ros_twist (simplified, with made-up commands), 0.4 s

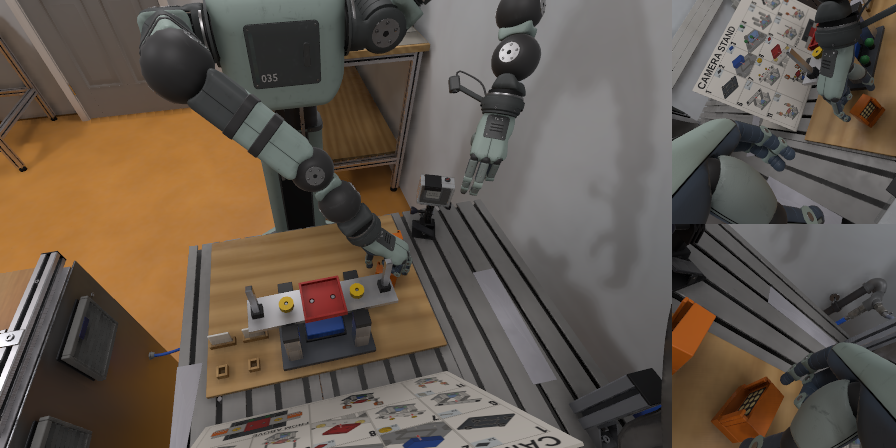R 491 137 65, 0 0 -100, 43 90 0, 39, tips 13 5 105, 12 75 105, 5 37 62, -9 34 55. L 436 294 225, 0 1 -100, -86 52 0, 44, tips 13 -11 104, 20 -68 105, 5 -68 105, -8 -34 55. Base. Camera 845 -40 635, -65 13 -75, 20 98 0

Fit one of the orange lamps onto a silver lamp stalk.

right_twist: {linear: {x: 0.002, y: -0.001, z: -0.044}, angular: {x: 0.00, y: 0.00, z: 0.00}}
right_gripper: {position: 0.028}
right_thumb: {thumb_x: 0.000, thumb_y: 0.023, thumb_z: -0.001}
right_index: {index_x: 0.000, index_y: -0.019, index_z: 0.000}
right_middle: {middle_x: 0.000, middle_y: 0.000, middle_z: 0.000}
right_ring: {ring_x: 0.000, ring_y: 0.000, ring_z: 0.000}
left_twist: {linear: {x: 0.000, y: 0.000, z: 0.000}, angular: {x: 0.00, y: 0.00, z: 0.00}}
left_gripper: {position: 0.045}
left_thumb: {thumb_x: 0.000, thumb_y: 0.000, thumb_z: 0.000}
left_index: {index_x: 0.000, index_y: 0.000, index_z: 0.000}
left_middle: {middle_x: 0.000, middle_y: 0.000, middle_z: 0.000}
left_ring: {ring_x: 0.000, ring_y: 0.000, ring_z: 0.000}
cmd_vel: {linear: {x: 0.000, y: 0.000}, angular: {z: 0.000}}
